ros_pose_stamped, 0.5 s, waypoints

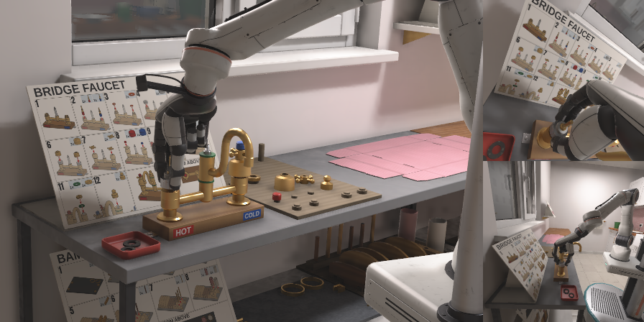R 510 433 116, 0 2 -100, 100 -8 0, 30, tips 22 40 177, 34 91 179, 9 90 178, -14 61 80, -31 59 72. Base. Camera -927 921 559, 88 -39 -26, -39 -92 4
pose: {position: {x: 0.5103, y: 0.4329, z: 0.1160}, orientation: {x: -0.735, y: -0.678, z: -0.007, w: 0.006}}
gripper: {position: 0.0298}
thumb: {thumb_x: 0.0221, thumb_y: 0.0395, thumb_z: 0.1770}
index: {index_x: 0.0339, index_y: 0.0908, index_z: 0.1788}
middle: {middle_x: 0.0093, middle_y: 0.0904, middle_z: 0.1780}
ring: {ring_x: -0.0141, ring_y: 0.0605, ring_z: 0.0795}
little: {little_x: -0.0311, little_y: 0.0594, little_z: 0.0722}
base: {forward: 0.0000, left: 0.0000, turn_left: 0.000}

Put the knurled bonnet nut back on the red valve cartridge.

pose: {position: {x: 0.5087, y: 0.4319, z: 0.1139}, orientation: {x: -0.905, y: -0.425, z: 0.002, w: 0.003}}
gripper: {position: 0.0149}
thumb: {thumb_x: 0.0232, thumb_y: 0.0532, thumb_z: 0.1738}
index: {index_x: 0.0320, index_y: 0.0804, index_z: 0.1760}
middle: {middle_x: 0.0090, middle_y: 0.0852, middle_z: 0.1759}
ring: {ring_x: -0.0143, ring_y: 0.0602, ring_z: 0.0794}
little: {little_x: -0.0305, little_y: 0.0594, little_z: 0.0721}
base: {forward: -0.0002, left: 0.0000, turn_left: 0.000}
